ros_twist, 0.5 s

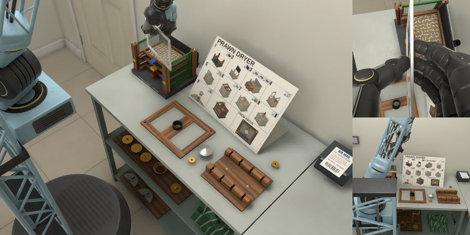R 601 -73 337, 21 42 -88, 95 -29 8, 0, tips 0 -12 175, 30 9 177, 0 9 177, -30 10 178. Camera -138 -921 1066, 47 48 -74, 71 -71 0

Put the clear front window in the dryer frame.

twist: {linear: {x: 0.031, y: 0.132, z: -0.015}, angular: {x: 0.01, y: -0.01, z: 0.34}}
gripper: {position: 0.000}
thumb: {thumb_x: 0.000, thumb_y: 0.000, thumb_z: 0.002}
index: {index_x: 0.000, index_y: 0.000, index_z: 0.000}
middle: {middle_x: 0.000, middle_y: -0.002, middle_z: 0.000}
ring: {ring_x: 0.000, ring_y: 0.000, ring_z: 0.000}
